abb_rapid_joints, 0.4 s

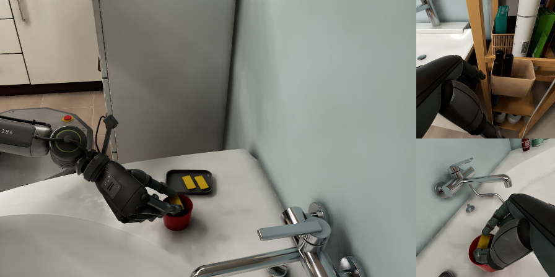R joints -14 52 87 -6 -27 136, 522 -742 74, 81 14 -58, 17 -98 0, 17, tips 18 30 148, 18 78 149, 8 53 77, -12 50 69, -26 49 62. L joints 18 68 100 24 -112 124, 552 759 340, 42 22 -88, 46 -89 0, 114, tips 18 13 147, 25 -124 148, 5 -124 149, -15 -125 145, -33 -123 122. Torso joints 561. Camera 444 -1317 670, 20 78 -59, 98 -21 5
T_ROB_R: MoveAbsJ [-14.0,51.9,87.1,-6.2,-27.0,135.9], vmax, fine, tool0;
T_ROB_R: g_MoveTo 17.1;
T_ROB_R: Set_thumb [18.0,30.3,148.3];
T_ROB_R: Set_index [18.1,77.6,149.0];
T_ROB_R: Set_middle [7.7,52.8,77.2];
T_ROB_R: Set_ring [-12.2,50.2,68.7];
T_ROB_R: Set_little [-25.7,48.7,62.3];
T_ROB_L: MoveAbsJ [18.4,68.5,100.0,23.7,-112.2,124.1], vmax, fine, tool0;
T_ROB_L: g_MoveTo 114.2;
T_ROB_L: Set_thumb [17.9,12.6,147.0];
T_ROB_L: Set_index [25.1,-124.1,148.4];
T_ROB_L: Set_middle [4.7,-124.5,149.1];
T_ROB_L: Set_ring [-14.9,-125.2,144.7];
T_ROB_L: Set_little [-33.4,-123.0,122.4];
Set_torso [561.2];

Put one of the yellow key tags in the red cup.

T_ROB_R: MoveAbsJ [-14.0,51.8,87.3,-6.2,-27.2,135.8], vmax, fine, tool0;
T_ROB_R: g_MoveTo 1.6;
T_ROB_R: Set_thumb [18.2,37.3,147.0];
T_ROB_R: Set_index [18.4,70.5,147.5];
T_ROB_R: Set_middle [7.7,52.9,77.4];
T_ROB_R: Set_ring [-12.2,50.4,68.3];
T_ROB_R: Set_little [-25.2,48.7,62.1];
